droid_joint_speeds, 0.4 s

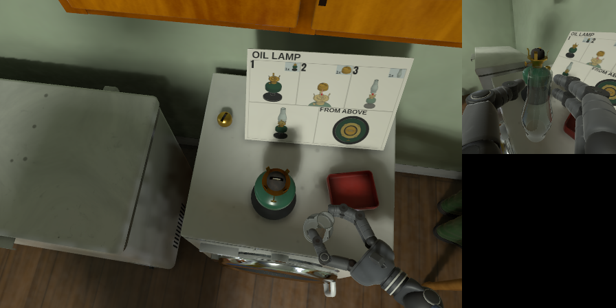R joints 43 75 -73 101 0 36 151, 748 -357 159, 45 87 -19, 89 -46 0, 53, tips 0 -38 177, 15 37 178, -15 37 178. Torso joints 817. Camera 541 -243 1113, 31 16 -94, 30 -95 -6

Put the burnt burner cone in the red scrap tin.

[0.08, 0.07, 0.02, 0.10, -0.05, -0.03, 0.08, 0.65, 0.000, 0.000, 0.000, 0.000, 0.000, 0.000, 0.000, 0.000, 0.000, 0.001]
